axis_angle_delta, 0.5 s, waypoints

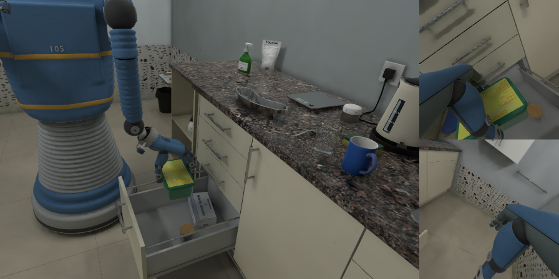R 677 -164 955, 0 0 -100, 100 0 0, 154, tips 26 -17 196, 37 167 198, 7 168 200, -22 168 194. L 534 421 494, 1 10 -99, -2 -99 -10, 128, tips 27 1 198, 37 -153 200, 8 -153 199, -22 -154 194. Camera 1527 112 1264, -79 37 -48, 39 92 7

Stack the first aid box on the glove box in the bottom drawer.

right position: 0.0 0.0 -5.3; rotation: 0.97 -0.24 0.05 0.1; thumb: 0.0 0.0 0.0
left position: -0.1 0.0 -5.2; gripper: 11.3; thumb: 0.0 -2.4 0.2; index: 0.0 1.4 0.2; middle: 0.0 0.7 0.0; ring: 0.0 0.5 0.1
